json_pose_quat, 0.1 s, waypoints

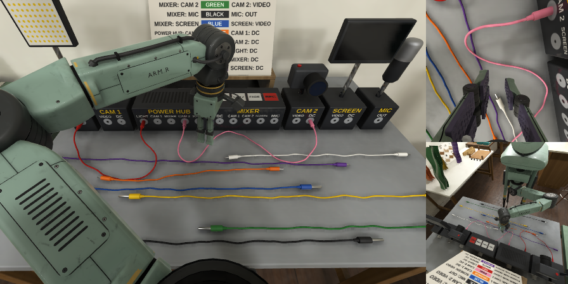R 668 15 910, 2 6 -100, 96 -29 0, 24. Base. Head 0 46. Camera 237 0 1322, 70 0 -72, 0 -100 0
{"arm": {"position": [0.668, 0.015, 0.910], "rotation": [0.017, -0.804, -0.594, -0.026], "gripper": 0.024}, "base": [0.000, 0.000, 0.000], "head": [-0.001, 0.801]}

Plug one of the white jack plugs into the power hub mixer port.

{"arm": {"position": [0.661, -0.016, 0.908], "rotation": [0.017, -0.752, -0.658, -0.020]}, "base": [-0.001, 0.000, 0.000], "head": [-0.013, 0.788]}
